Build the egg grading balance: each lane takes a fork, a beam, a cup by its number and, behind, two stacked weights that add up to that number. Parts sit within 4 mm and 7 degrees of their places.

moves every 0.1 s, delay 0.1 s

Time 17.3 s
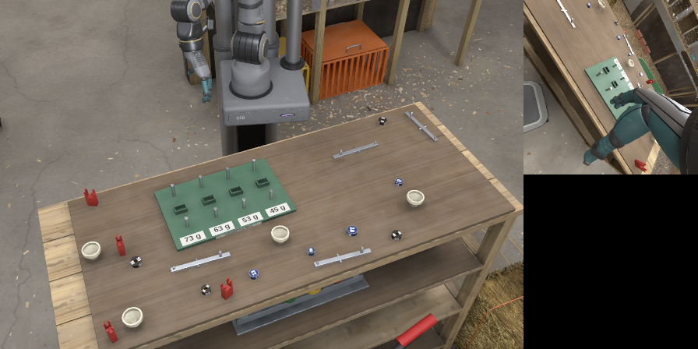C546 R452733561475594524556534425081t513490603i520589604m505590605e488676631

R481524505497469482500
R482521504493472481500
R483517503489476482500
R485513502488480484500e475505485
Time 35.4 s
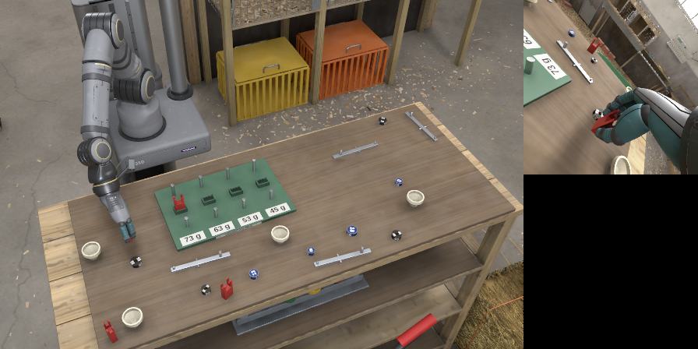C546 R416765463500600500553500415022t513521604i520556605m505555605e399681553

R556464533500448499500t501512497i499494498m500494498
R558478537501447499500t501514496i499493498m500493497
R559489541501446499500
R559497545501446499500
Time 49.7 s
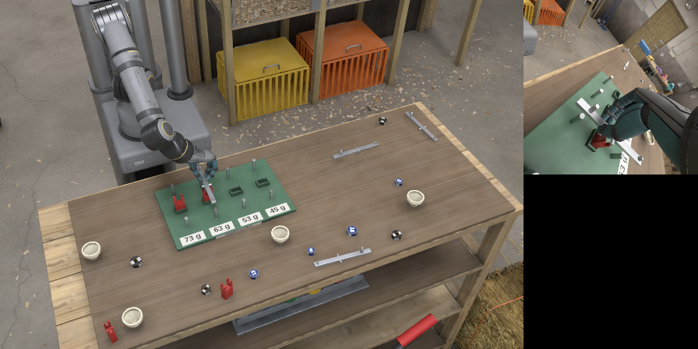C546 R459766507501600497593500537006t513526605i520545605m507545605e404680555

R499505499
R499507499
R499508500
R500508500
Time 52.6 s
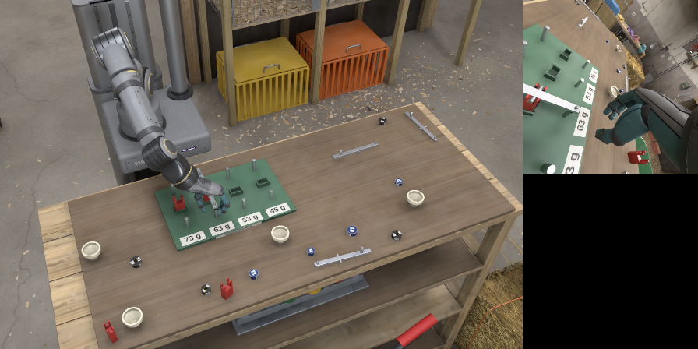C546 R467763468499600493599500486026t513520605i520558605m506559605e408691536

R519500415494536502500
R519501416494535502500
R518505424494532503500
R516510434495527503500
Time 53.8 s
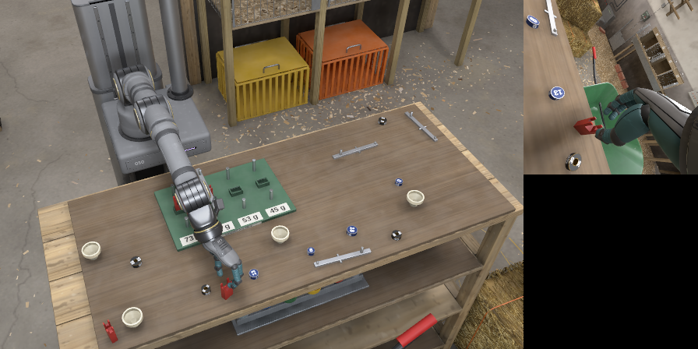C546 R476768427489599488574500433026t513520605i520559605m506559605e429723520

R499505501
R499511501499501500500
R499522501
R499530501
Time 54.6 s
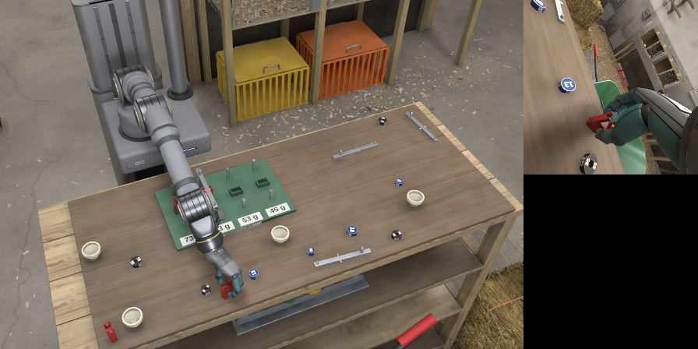C546 R476779427489598487574499432026t513520605i520559605m506559605e428722520

hold
hold
R499501500
Rt500506500i500495500m500495500
R499500500
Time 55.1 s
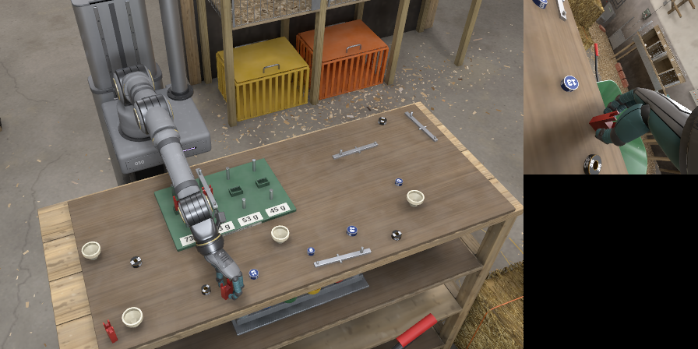C546 R476780427489598487574499432026t513520605i520558605m506559605e429723520

Ri500495500
Rt500505500i500495500m500495500
Rt500504500i500495500m500495500
Rt499505500i500495500m500495500
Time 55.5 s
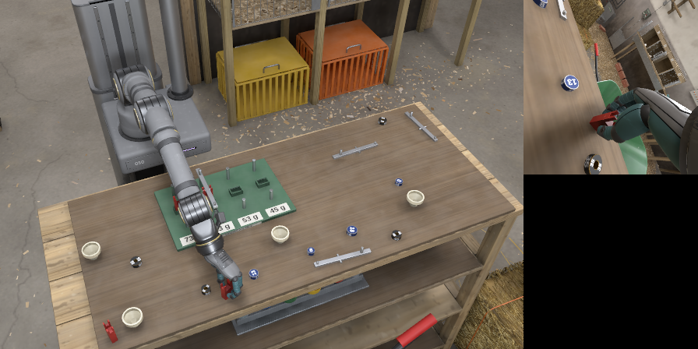C546 R476780427489598487574499432013t513527605i520552605m506553605e428723520

Rt499500500i500498500
Rt500506498i499498499m499498499
Rt501511496i499496498m499496498
Rt502516494i499494497m499495497
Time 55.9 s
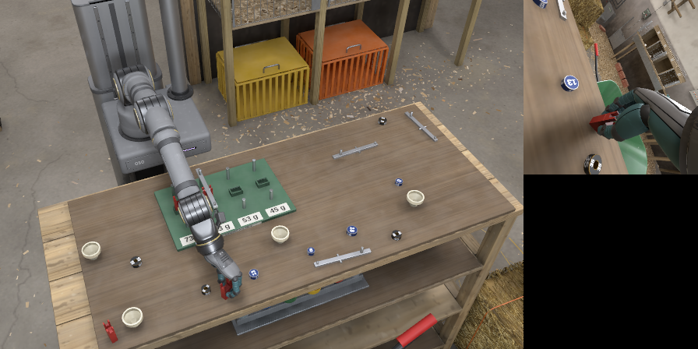C546 R476780427489598487574499432010t513528605i520550605m505551605e428723520

Rt502514495
Ri499492498m500493497
Rt501513496
Ri498492498
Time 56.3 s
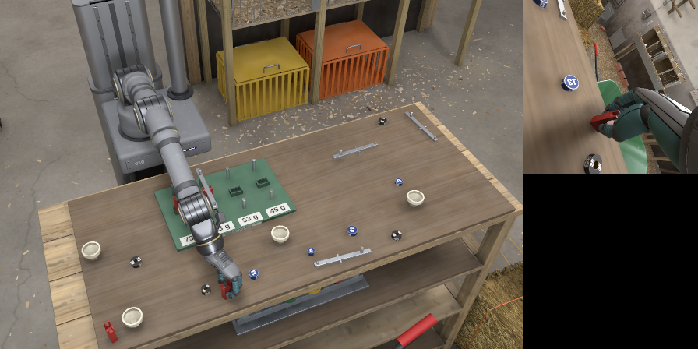C546 R476780427489598487574499432009t513529604i521551605m505551605e428723520

hold
hold
hold
hold
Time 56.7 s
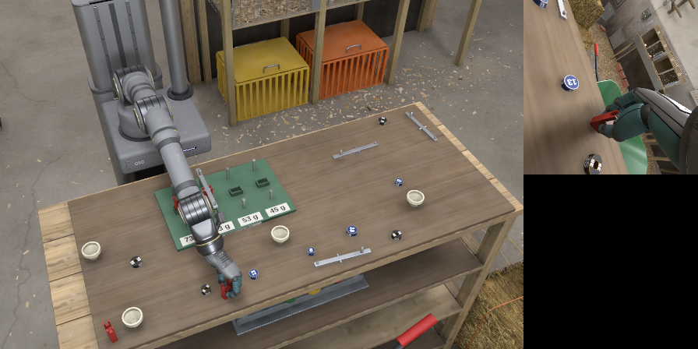C546 R476780427489598487574499432009t513528604i520550606m506550605e428723520

hold
R499499501
hold
hold
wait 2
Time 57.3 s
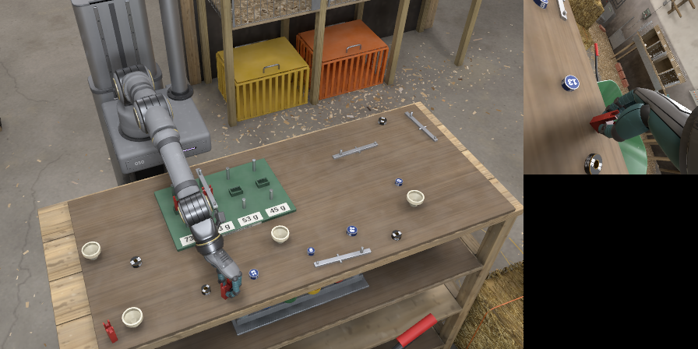C546 R476780427489598487574499432009t513528604i520550606m506550605e428722520

R500491502
R502482507500501500500
R506467523500503500500
R510457542500506500500
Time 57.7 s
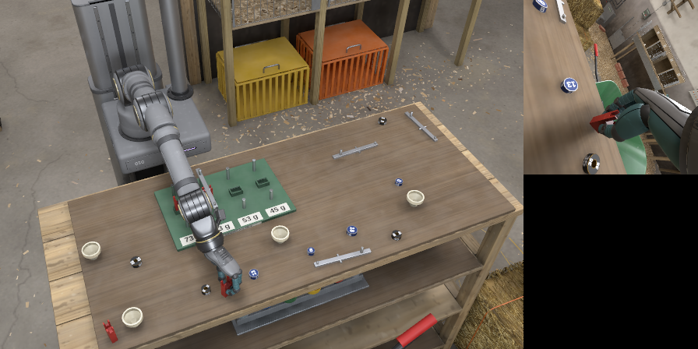C546 R477776429489598487573499432009t513528604i520550606m506550605e429718522

R515458562500509500500
R517467576500511500500
R518481584501512499500
R519490587501513499500
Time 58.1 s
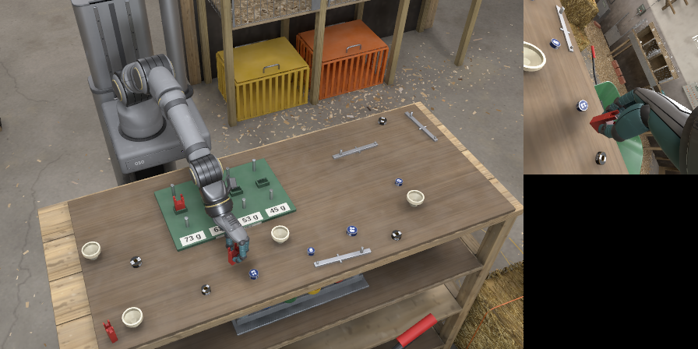C546 R482766449487598487566499425009t513528604i520550606m506550605e431697538

R519496588501513499500
R520499589500513499500
R520500588500513499500
R520500588500513499500
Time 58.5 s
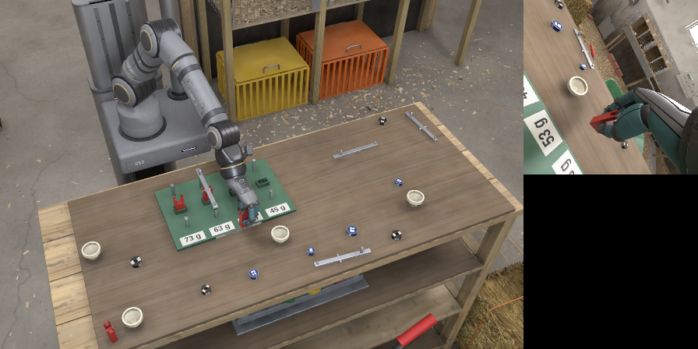C546 R488765476487599489556498417009t513528604i520550606m506550605e434687559

R520500588500513499500
R520501587500513500500
R519508581500512500500e502498548
R517516571500511500500
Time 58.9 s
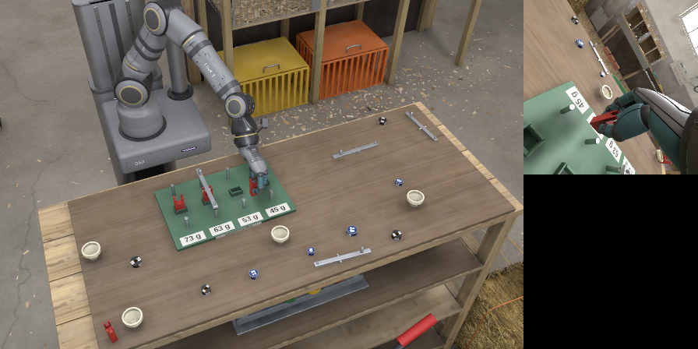C546 R494766502487599491544498410009t513528604i520550606m506550605e434684575

R512520552500508500500
R507520532
R503514516
R501508506500501500500
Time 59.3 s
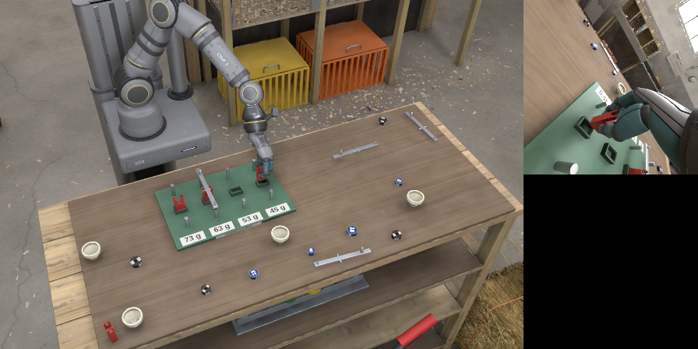C546 R497771516486599492538498408009t513528604i520550606m506550605e437686583

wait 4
R499499499
hold
R499499498
hold
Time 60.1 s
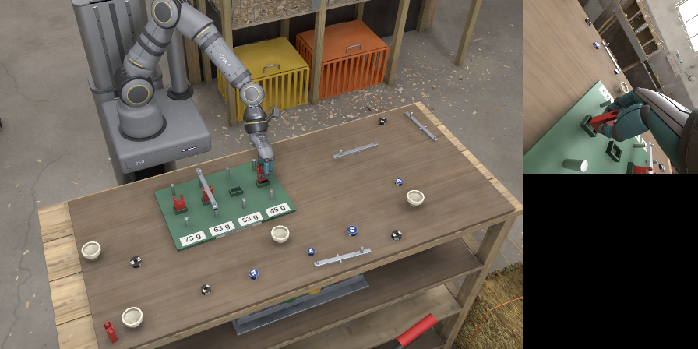C546 R498772516486599492538498407009t513528604i520550606m506550605e437686584

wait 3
R499501499499500499500
R499503500497501499500
R499505500
R499507500
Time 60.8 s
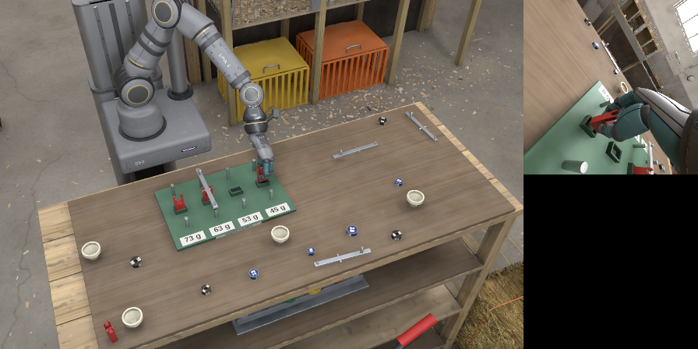C546 R498773516487599490537495407009t513528604i520550606m506550605e438687585

R499508499
R499508499
R500508499
R499508499
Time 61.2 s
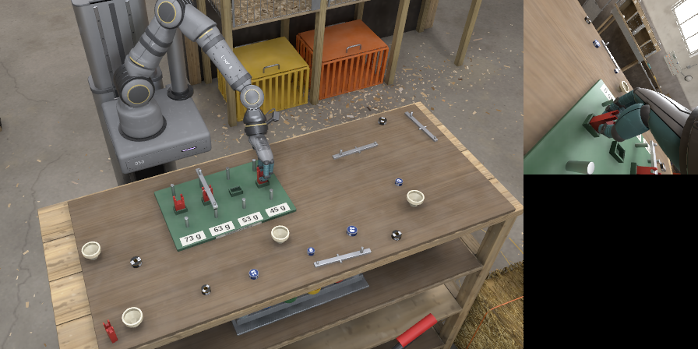C546 R498775516487599489537495407009t513528604i520550606m506550605e440688586

R499508499
R499506499
hold
hold
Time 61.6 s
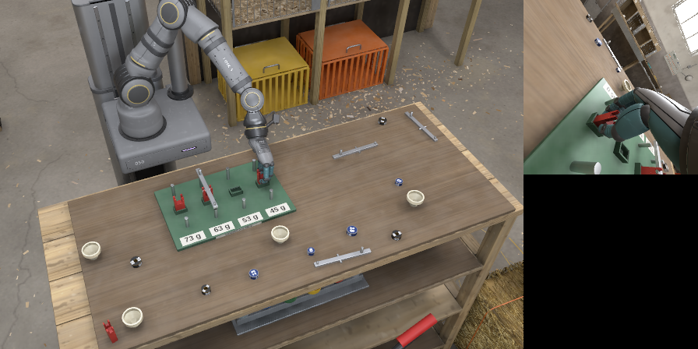C546 R498777516487599489537495407009t513528604i520550606m506550605e441689586

hold
Rt501508498i499496499m500496499
R499499499t500501500i500499500m500499500
Rt500499500i500501500m500501500
Rt500499500i500501500m500501500
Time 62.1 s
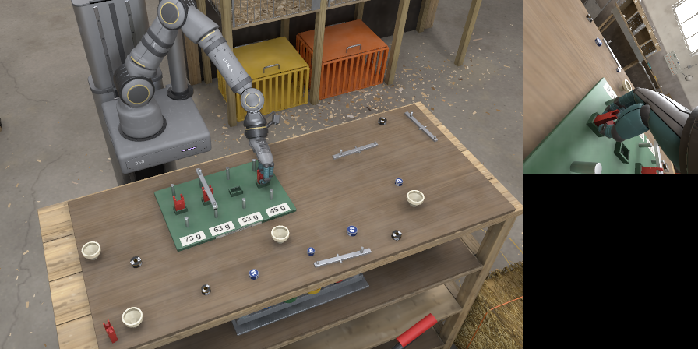C546 R498777516487599489537495407011t513527605i520551606m506551606e441689586

Rt500498500i500502500m500502500
R499498499t500498500i500503500m500503500
R499490499t500493500i500507500m500507500
R499480500t500494500m500506500
